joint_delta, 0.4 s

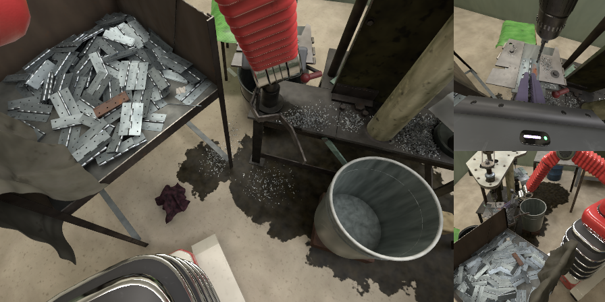R joints 54 60 91 143 24 22, 534 -597 664, 61 -43 -66, -57 -82 1, 6. Camera 104 -286 1147, 44 -15 -89, -44 -89 -7

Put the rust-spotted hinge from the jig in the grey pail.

R513458584530537454494
